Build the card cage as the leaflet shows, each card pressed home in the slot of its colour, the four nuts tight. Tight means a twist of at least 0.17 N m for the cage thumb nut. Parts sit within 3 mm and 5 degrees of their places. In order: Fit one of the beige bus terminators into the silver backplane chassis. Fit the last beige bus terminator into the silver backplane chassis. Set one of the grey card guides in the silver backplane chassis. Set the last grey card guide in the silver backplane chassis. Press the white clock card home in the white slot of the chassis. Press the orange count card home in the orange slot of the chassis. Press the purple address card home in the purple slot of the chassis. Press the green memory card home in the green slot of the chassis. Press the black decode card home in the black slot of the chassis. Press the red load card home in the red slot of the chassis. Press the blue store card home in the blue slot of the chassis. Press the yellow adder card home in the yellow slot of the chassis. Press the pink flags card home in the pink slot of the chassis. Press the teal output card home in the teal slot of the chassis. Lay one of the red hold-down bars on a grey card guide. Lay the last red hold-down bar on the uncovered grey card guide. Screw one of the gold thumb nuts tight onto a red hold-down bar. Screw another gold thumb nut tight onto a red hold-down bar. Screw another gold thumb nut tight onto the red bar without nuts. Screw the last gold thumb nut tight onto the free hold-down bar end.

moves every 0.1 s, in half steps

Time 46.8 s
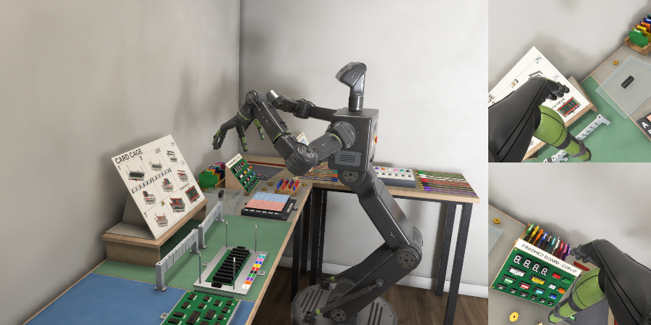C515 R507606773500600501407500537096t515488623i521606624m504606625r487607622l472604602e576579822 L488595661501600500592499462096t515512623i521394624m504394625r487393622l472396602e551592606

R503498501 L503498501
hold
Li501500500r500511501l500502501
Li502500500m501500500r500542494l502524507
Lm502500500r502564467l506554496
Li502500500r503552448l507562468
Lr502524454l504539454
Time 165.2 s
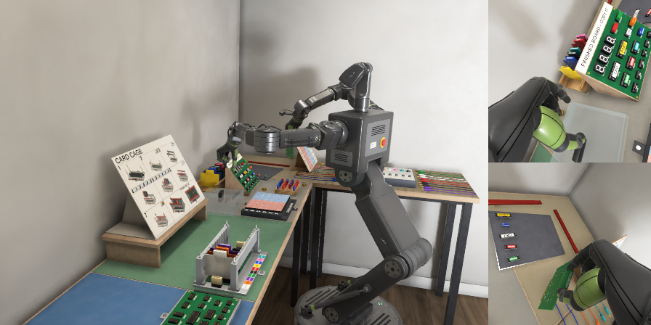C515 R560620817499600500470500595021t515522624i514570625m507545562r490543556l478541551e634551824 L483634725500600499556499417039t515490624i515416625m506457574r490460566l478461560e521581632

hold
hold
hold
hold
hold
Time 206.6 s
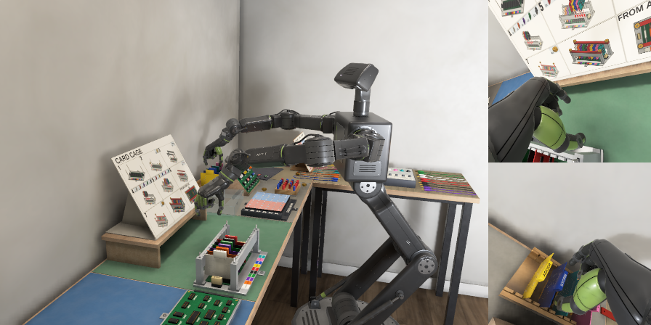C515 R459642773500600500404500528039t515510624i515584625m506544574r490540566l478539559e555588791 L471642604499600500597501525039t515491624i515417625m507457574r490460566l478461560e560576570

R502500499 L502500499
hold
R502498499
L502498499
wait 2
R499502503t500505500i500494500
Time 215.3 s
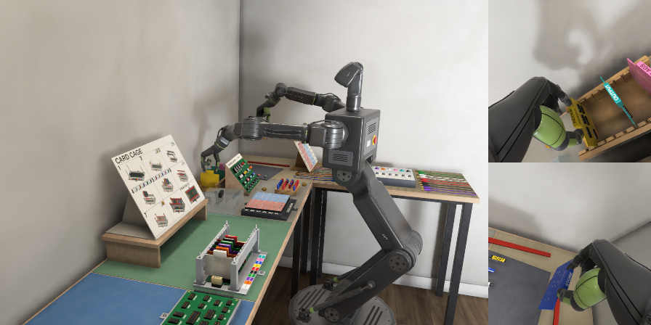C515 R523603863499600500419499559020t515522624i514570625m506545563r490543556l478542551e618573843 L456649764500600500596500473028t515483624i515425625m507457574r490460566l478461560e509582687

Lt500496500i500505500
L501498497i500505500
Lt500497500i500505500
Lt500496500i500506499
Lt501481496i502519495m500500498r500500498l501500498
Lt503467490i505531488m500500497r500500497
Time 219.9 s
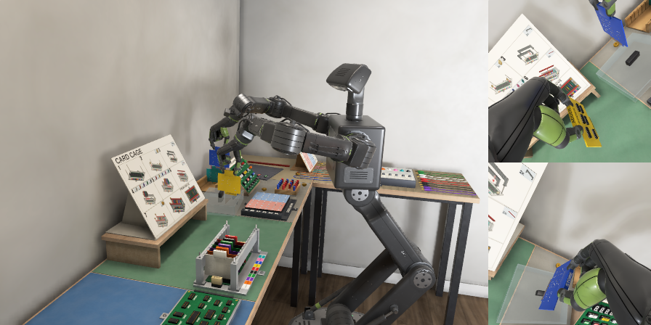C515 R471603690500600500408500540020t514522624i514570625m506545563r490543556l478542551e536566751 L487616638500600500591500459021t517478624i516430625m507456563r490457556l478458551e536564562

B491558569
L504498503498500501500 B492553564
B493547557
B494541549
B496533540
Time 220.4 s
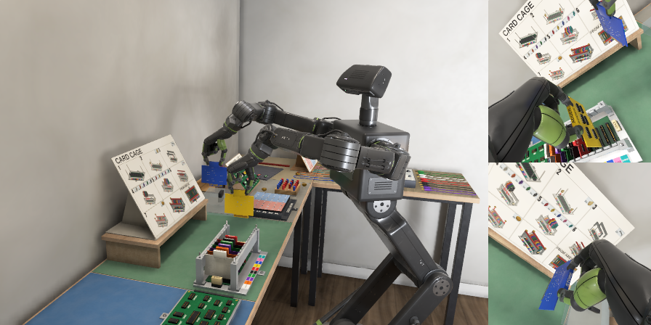C515 R472603631499600501402499519020t514522624i514570625m506545563r490543556l478542551e521567703 L499616584500600500598500480021t517478624i516430625m507456563r490457556l478458551e565564519

B497525530
B498516520
B499507509
hold
hold
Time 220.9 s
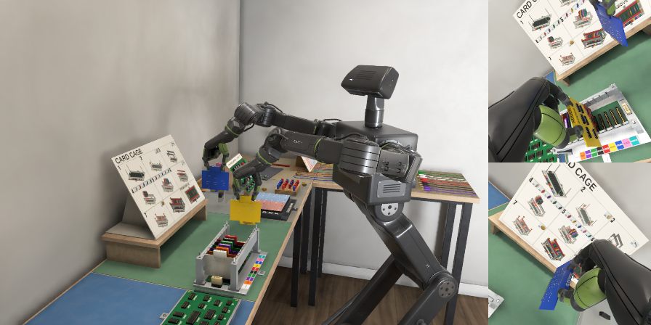C515 R474603619499600500401499514020t514522624i514570625m506545563r490543556l478542551e519567690 L503616574500600500599500485021t517478624i516430625m507456563r490457556l478458551e574564509

hold
hold
hold
L504496498
hold
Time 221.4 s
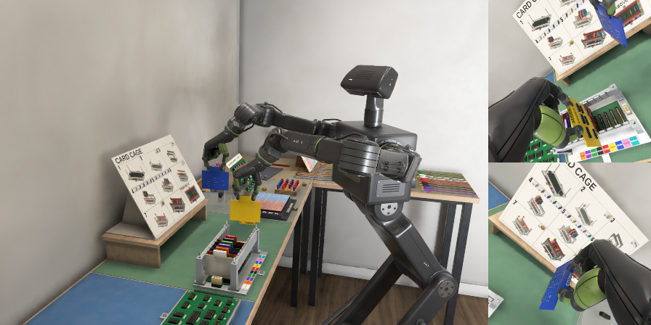C515 R474603619499600500401499514020t514522624i514570625m506545563r490543556l478542551e519567689 L503616573500600500599500485021t517478624i516430625m507456563r490457556l478458551e575564508

hold
hold
L481526503500506500500
L461552502500514500500
L456560502500516500500
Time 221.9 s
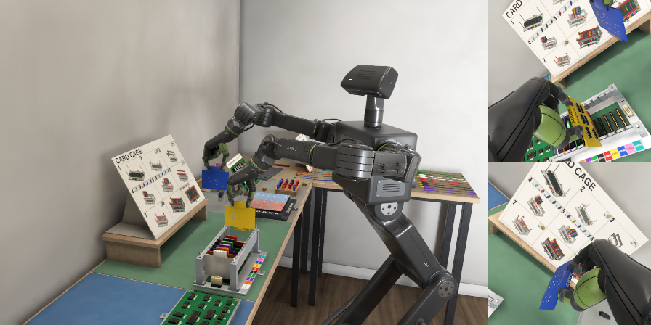C515 R474603619499600500401499514020t514522624i514570625m506545563r490543556l478542551e519567689 L498623574500600500598500479021t517478624i516430625m507456563r490457556l478458551e572567510

L461550502500514500500
L479528502
L496508500
hold
hold
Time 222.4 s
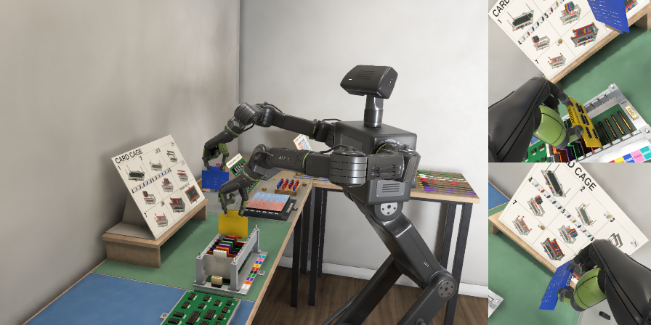C515 R474603619499600500401499514020t514522624i514570625m506545563r490543556l478542551e519567689 L494629574500600500597500474021t517478624i516430625m507456563r490457556l478458551e569572511

L505498497
L505502493500502500500t503463486i505535485m500499500r500499500
L504510495
L504516498
L503520501
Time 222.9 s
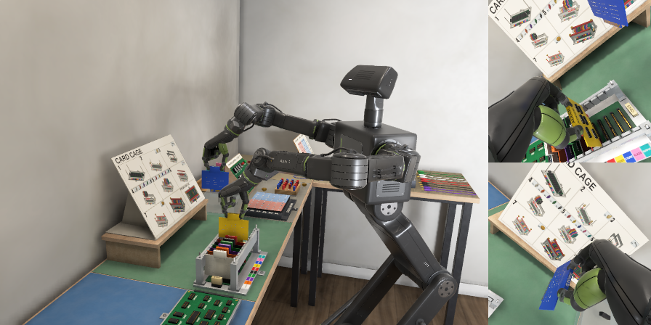C515 R474603619499600500401499514020t514522624i514570625m506545563r490543556l478542551e519567689 L494632573500600500596500473021t517479624i514430625m507455563r490457556l478458551e570573510

L501520502e496508502
L503516501e494504505
Le496500505
L502514499
hold
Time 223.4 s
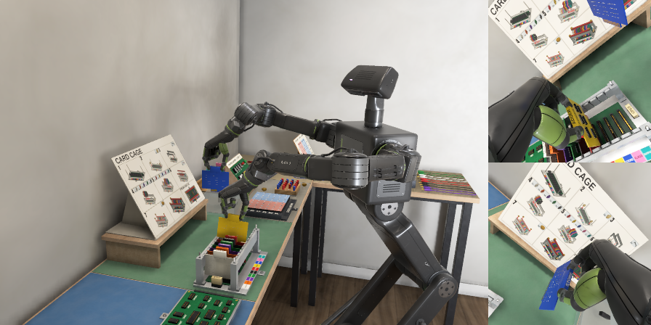C515 R474603619499600500401499514020t514522624i514570625m506545563r490543556l478542551e519567689 L494632574499600501596502473022t517480624i515432624m507455563r490457556l478458551e570573510

L504512498t501462486i506533487
L504500498
L504488498
L503480501
L503476501
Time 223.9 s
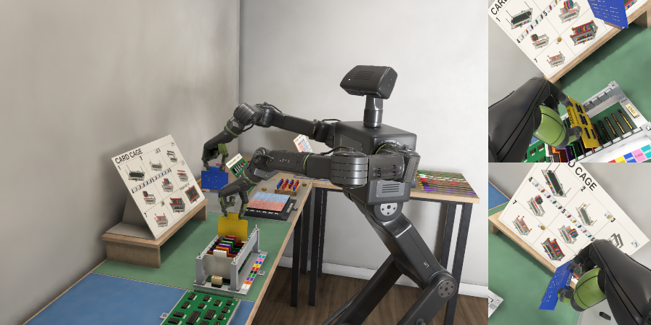C515 R474603619499600500401499514020t514522624i514570625m506545563r490543556l478542551e519567689 L494630573500600500596500473021t514479624i515431625m507455563r490457556l478458551e570572510

L505482502
hold
hold
hold
hold
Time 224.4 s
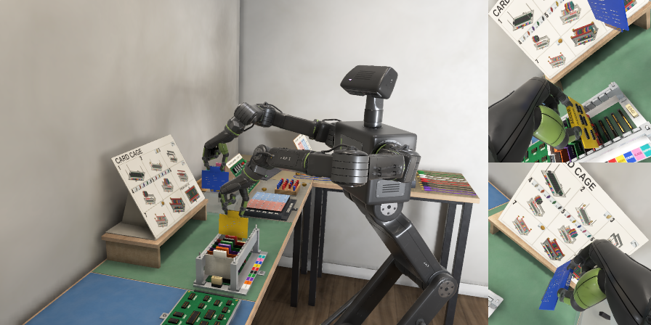C515 R474603619499600500401499514020t514522624i514570625m506545563r490543556l478542551e519567689 L494629573500600500596500473021t514479624i515431625m507455563r490457556l478458551e570572511

hold
hold
Lt505463486i505535486
L501498502
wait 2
L503498501
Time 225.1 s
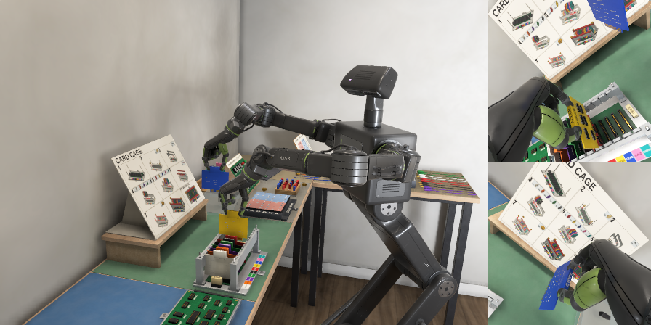C515 R474603619499600500401499514020t514522624i514570625m506545563r490543556l478542551e519567689 L494629573500600500596500473021t514478624i517430625m507455563r490457556l478458551e570572511

L504498503500496500500t506463486i504535485
L504500503500488500500
L504506503501488502500
L504514503
L503520501500498500500
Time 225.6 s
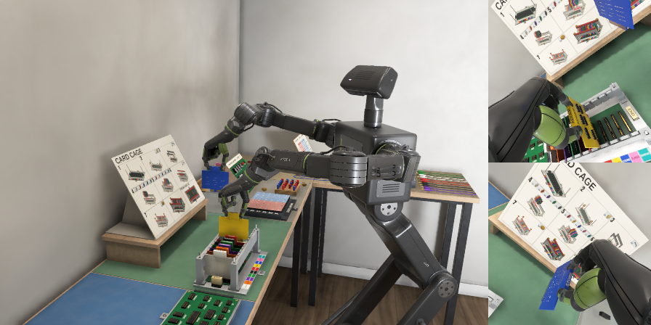C515 R474603619499600500401499514020t514522624i514570625m506545563r490543556l478542551e519567689 L494631574500600500598500480021t515478624i516430625m507455563r490457556l478458551e569572511

L503522501
L503518501
L503508501
hold
Lt507463486
hold
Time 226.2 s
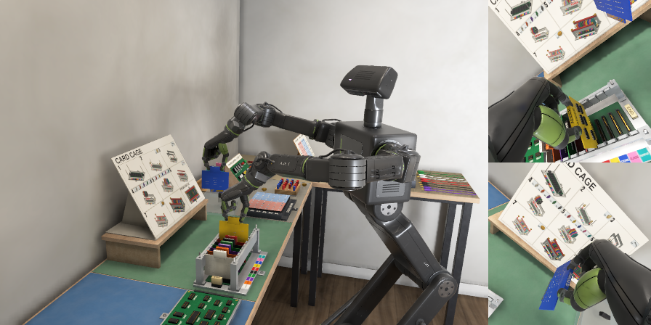C515 R474603619499600500401499514020t514522624i514570625m506545563r490543556l478542551e519567689 L494634574500600500598500480021t514478624i516430625m507455563r490457556l478458551e569574511

L502512499
L500534496
L500552496e493524504
L501558497e493526504
L503548501
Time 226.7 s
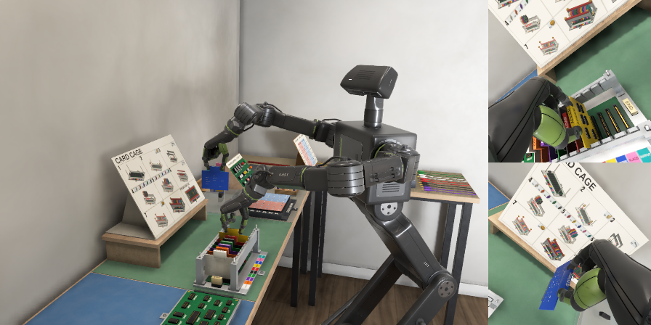C515 R474603619499600500401499514020t514522624i514570625m506545563r490543556l478542551e519567689 L494645573500600500598500480021t514478624i516430625m507455563r490457556l478458551e568579511

L503536501
L503526501
L504524500
L504526500
Lt505464487i505536485
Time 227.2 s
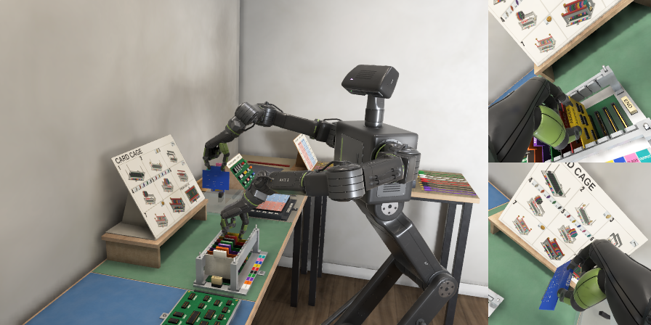C515 R475603619499600500401499514020t514522624i514570625m506545563r490543556l478542551e519567689 L494649573499600501598501480021t514478624i516430625m507455563r490457556l478458551e567582512

hold
hold
hold
L504510498t502481496i502519495
L504498498t501500500i500501500
L504496498t500502500i500498500
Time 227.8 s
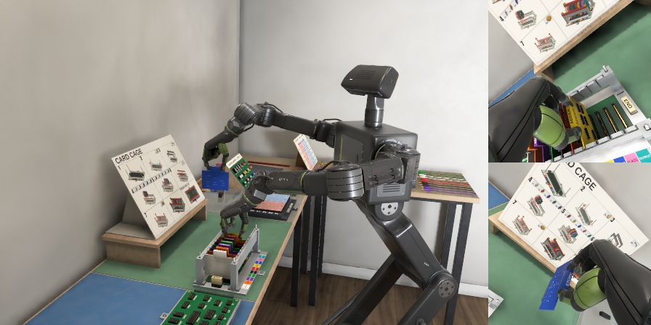C515 R474603619499600500401499514020t514522624i514570625m506545563r490543556l478542551e519567689 L494649573500600500598500480022t514480624i516430625m507455563r490457556l478458551e567582512

L504490500t500504500i500496500
L504458498t500509500i500490500m500501503r500501502l500501501
R507498496 L501428488498496501500t501512500i500486500m500501506r500502505l500500503e507462496
R517512476500502500500 L487440448498478501500t501508500i499491500r500501504l500501503e518466486
R527528452500504500500 L473472404500460500500t501502500m500500506r500503504l501502506e520488483
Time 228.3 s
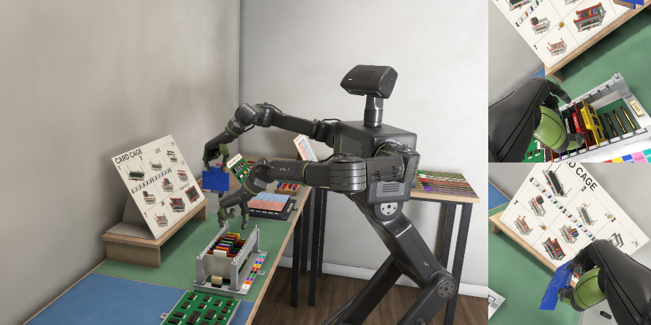C515 R475604617499600500401499515020t514522624i514570625m506545563r490543556l478542551e519567687 L493638568500600499599500487040t514491624i515416626m507456568r490458560l478459554e570576510

R535542428500506500500 L464496379502452499500m500500505r500502504e519500484
R541550414500508500500 L463508375502450499500m500501505e512504489
R544550410500508500500 L463510375501450502500l500500502
R546550411500508500500 L463510377498450501500r500500502
R545550414500508500500 L464510379498450501500
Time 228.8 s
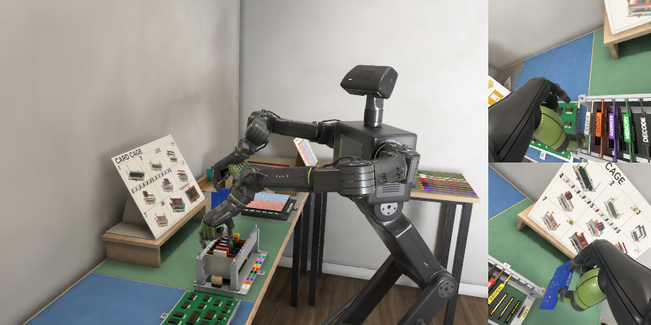C515 R486618594500600500402499521020t514522624i514570625m506545563r490543556l478542551e517572666 L482640534500600501594499533039t515490624i515416625m507457574r490460564l478461559e573578507

R543550417499506498500 L465510385498452501500
R535540432497506499500 L471510405498460501500r500499501e478510518
R527528452 L478506431498470501500e481504519
R515512477498502501500 L489500465498484501500
L498496492
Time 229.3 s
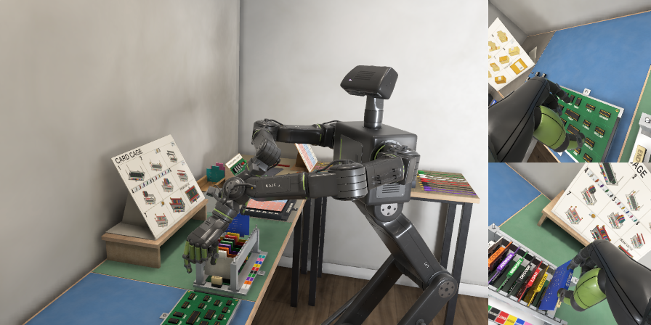C515 R493628577500600500403500526020t514522624i514570625m506545563r490543556l478542551e520577648 L475643511500600501579499561039t515490624i515416625m507457574r490460566l478461559e569580510

R502496504t505537485i506465486
hold
hold
hold
R501498502
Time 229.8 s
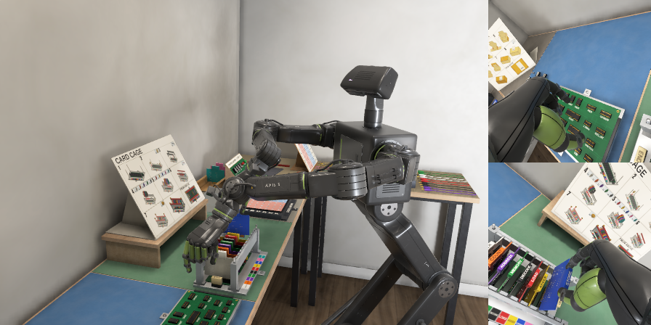C515 R493628578500600500403500526020t514523624i517571625m506545563r490543556l478542551e520577648 L475643511500600500579500562039t515490624i515416625m507457574r490460566l478461559e569580510

R500498504
hold
Rt506535487
hold
hold
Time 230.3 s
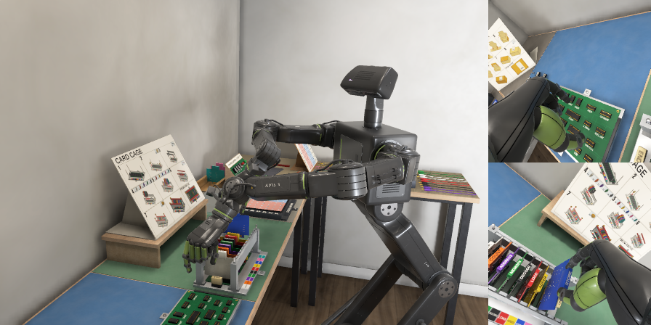C515 R493628578500600500403500526020t515523624i517571625m506545563r490543556l478542551e520577649 L475643511500600500579500561039t515490624i515416625m507457574r490460566l478461559e569580510

R505500506501508502500
R509502509502512504500
R508508507502508504500
R505514504
R502520504
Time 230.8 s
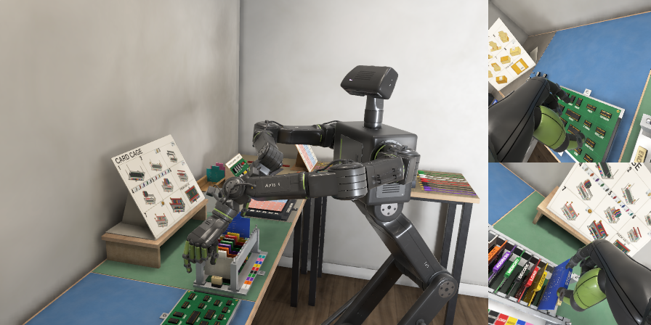C515 R494630579498600501405498532020t515523624i517571625m506545563r490543556l478542551e521578647 L475643511500600500579500561039t515490624i515416625m507457574r490460566l478461559e569580510

R502522504
hold
R504502503
Rt506536486
R501498502
hold
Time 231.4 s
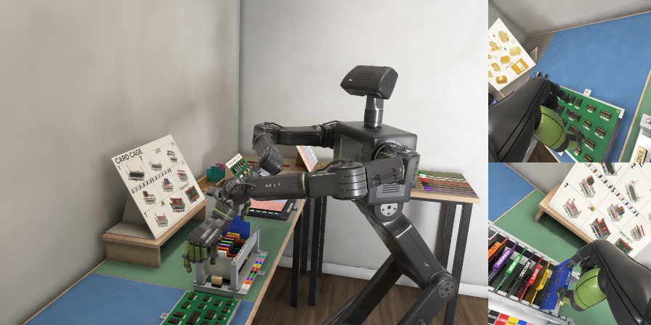C515 R494633579498600501405498531020t516523624i517571625m506545563r490543556l478542551e521580647 L475643511500600500579500561039t515490624i515416625m507457574r490460566l478461559e569580510

R502502504
R502522504
R501544502
R501554502498502501500
R501554502e502546499
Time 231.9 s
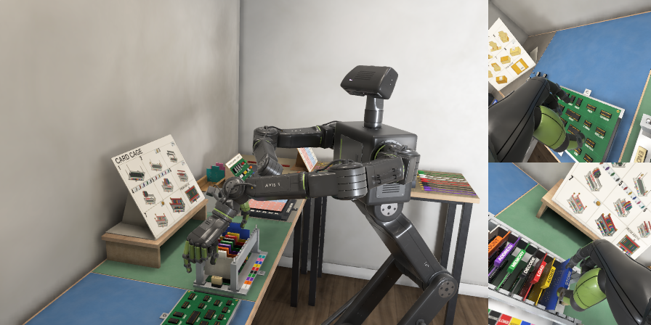C515 R494642579498600501405498532020t516523624i518571625m506545563r490543556l478542551e521584647 L475643511500600500579500561039t515490624i515416625m507457574r490460566l478461559e569580510

R501542502e503548501
R502530504500500500500e504536498
R502522504
R502526504
R502524504t503535487i503463485
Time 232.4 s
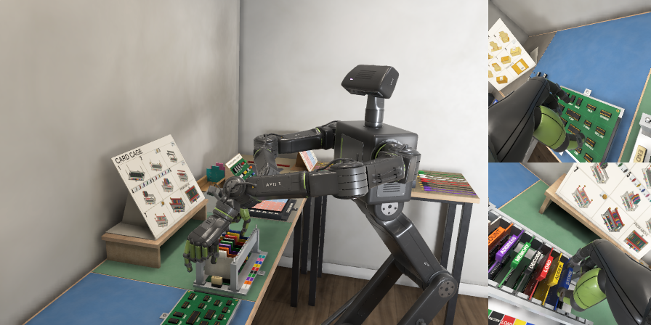C515 R494648578497600500405497532020t515523624i517571625m506545563r490543556l478542551e521591647 L475642511500600500579500561039t515490624i515416625m507457574r490460566l478461559e569580510

R502524504
hold
hold
R503508505t503527492i502472490
R503496505t501510498i500490498
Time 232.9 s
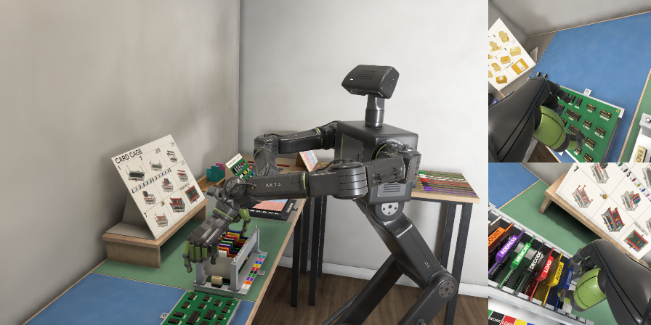C515 R494647578497600500405497532020t514523624i517571625m506545563r490543556l478542551e521591647 L475643511500600500579500561039t515490624i515416625m507457574r490460566l478461559e569580510

R502496504t500499500i500501500
R503490505t500497500i501503500 L504492507
R505468504t500496499i501505500 L510476524
R501444511t501487500i500513500m500499505r500500503l500498504 L518460543
R492442536500494500500t501489500i499511500m500500506r500499504l500499503 L522446561
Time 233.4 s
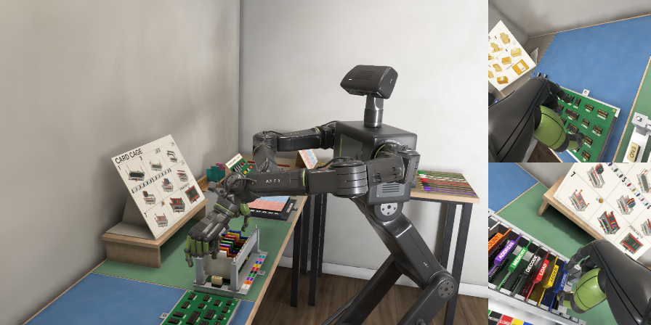C515 R494643579498600501405498532027t514518623i517575625m506545563r490543556l478542551e520587648 L475640514500600500579500561039t515490624i515416625m507457574r490460566l478461559e570578510

R481456564500488500500t501493501i499506500m500500506r500498507l501498506 L525438575
R473480584500486500500i499501500m500500506r500499504l500500503 L525434579
R472498589500484500500t500501501m500499505r500501504l500500503e485502593 L525438575
R476506575500486500500i499500500r500500502l500500502 L520450561
R485506553499490498500t500501500m500500502r500500502 L516464544
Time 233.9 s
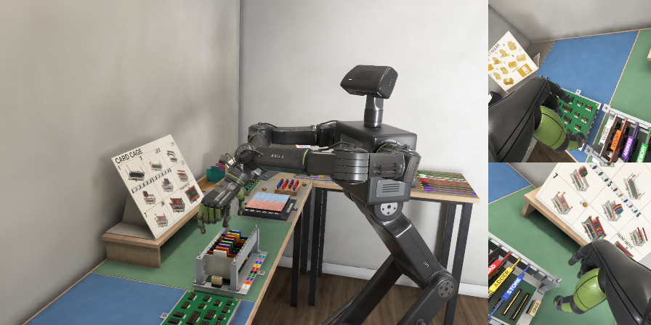C515 R487637599497600500402497520039t515509625i515584626m506543573r490542564l478540557e516584671 L482623534500600500579501561039t515490624i515416625m507457574r490460566l478461559e570569511

R494502528 L511480521
Rr500499501l501500501
R503498501r500499501
hold
Rr500500501l500499501 B500499499
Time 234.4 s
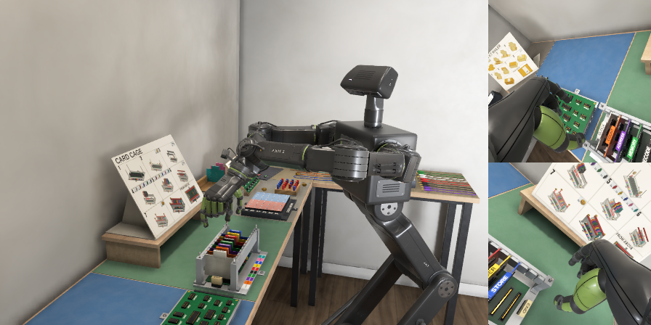C515 R486637602498600500402498518039t515510624i515584625m506544574r490540565l479540559e516584675 L483621537500600500579500561039t515490624i515416625m507457574r490460566l478461559e569568512

B499495492
B497486480
B495475465
R499498512 L500494513 B494465452
B492458441
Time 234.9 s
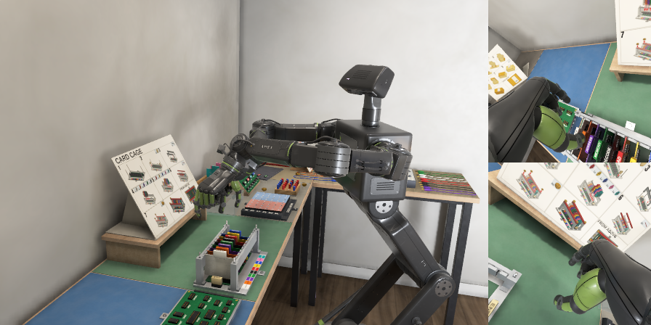C515 R484637625498600501404498527039t515510624i515584625m506544574r490540566l479539560e521584695 L475621560500600500585500553039t515490624i515416625m507457574r490460566l478461559e558568528

B490453433
B489450429
B489450428
B489451430
B489455435
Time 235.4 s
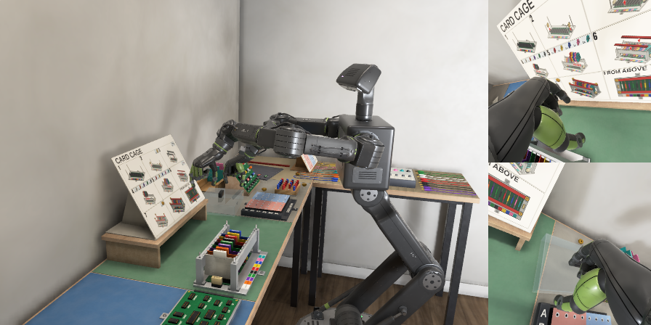C515 R489637682498600501413498549039t515510624i515584625m506544574r490540566l479539560e543584745 L464621621500600500595500532039t515490624i515416625m507457574r490460566l478461559e536568574

B491461444
B494468454
B496477467
B498488482
B500495492
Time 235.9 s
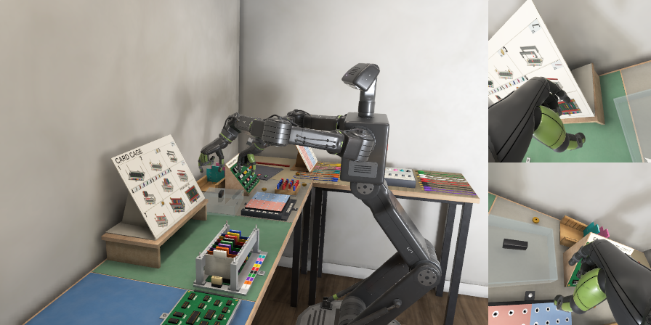C515 R501637724498600500423498564039t515510624i515584625m506544574r490540566l479539560e563584771 L467621669500600499599500514039t515490624i515416625m507457574r490460566l478461559e529568603

B503493489
B506484476
L504496512500500500500 B510473460
R506500520498500501500 B512464447
B514458438
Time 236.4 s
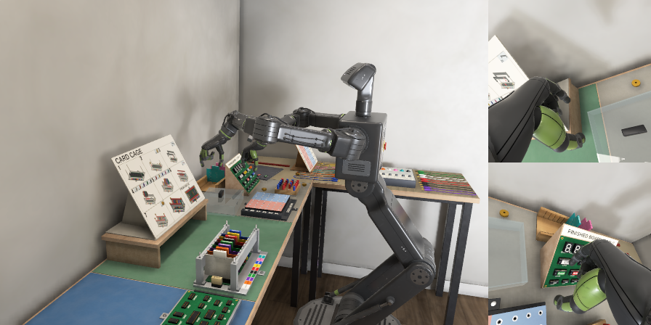C515 R506637748499600502431498573039t515510624i515584625m506544574r490540566l479539560e574584790 L465621697500600501600500503039t515490624i515416625m507457574r490460566l478461559e520568627

B515454432
B515452429
B515452428
B514454430
B513458435
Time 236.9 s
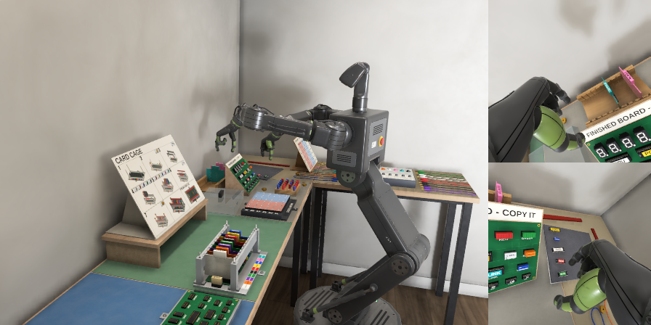C515 R531637804499600502453498588039t515510624i515584625m506544574r490540566l479539560e606584826 L477621766500600500597500477039t515490624i515416625m507457574r490460566l478461559e512568682

B512463444
B511470454
B508478467
B504488481
hold
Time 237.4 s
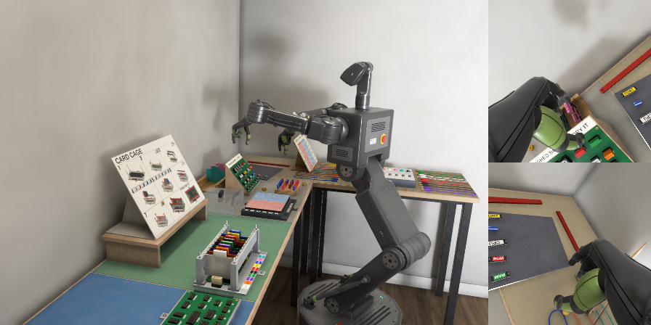C515 R552637834499600501467498594039t515510624i515584625m506544574r490540566l479539560e629584843 L494621805500600499592500462039t515490624i515416625m507457574r490460566l478461559e514568716

hold
hold
hold
hold
hold
